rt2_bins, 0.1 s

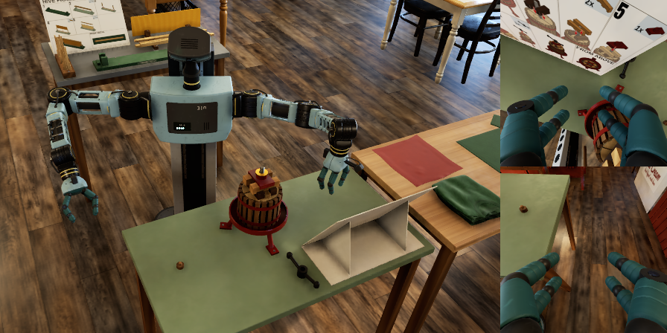R 480 -379 867, 69 32 -65, 43 -90 0, 61, tips 19 -39 131, 19 39 131, -19 38 131, -19 -39 131. L 539 459 1025, 0 -1 -100, 69 -72 1, 40, tips 19 28 131, 19 -28 131, -19 -28 131, -19 28 131. Base. Camera 1715 8 2046, -78 11 -62, 10 99 5

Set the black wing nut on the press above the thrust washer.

0 128 128 128 128 128 128 114 128 128 128 128 128 128 128 128 128 128 128 128 128 128 128 128 128 128 164 128 128 128 128 128 128 128 128 128 128 128 128 134 138 117
